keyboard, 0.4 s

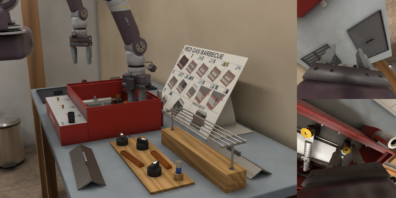R -47 364 1203, 0 100 0, 86 0 -51, 33. L -323 261 1627, 0 100 -1, -96 0 29, 64. Base. Camera 439, 0 27 96, 100 2 0

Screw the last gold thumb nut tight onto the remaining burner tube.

R> r2 q50 x1
